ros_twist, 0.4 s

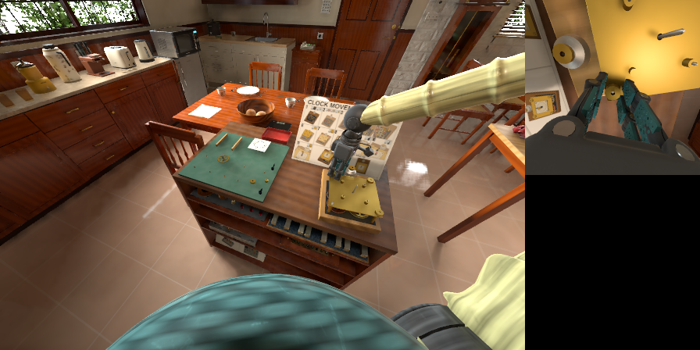R 601 -367 106, -1 0 -100, -66 75 1, 28. Base. Camera 131 -10 605, 70 -8 -71, -11 -99 0

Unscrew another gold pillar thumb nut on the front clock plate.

twist: {linear: {x: -0.001, y: 0.000, z: 0.002}, angular: {x: -0.01, y: 0.00, z: -2.15}}
gripper: {position: 0.028}
cmd_vel: {linear: {x: 0.000, y: 0.000}, angular: {z: 0.000}}
